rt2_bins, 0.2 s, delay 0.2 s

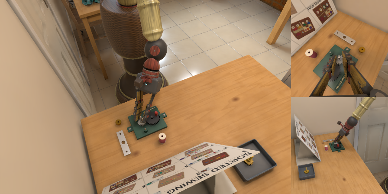R 658 -416 59, 23 -52 -82, -92 -39 -1, 20. Camera 1016 -604 714, -52 32 -79, 62 78 -9

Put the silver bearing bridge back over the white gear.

0 127 131 143 129 128 127 216
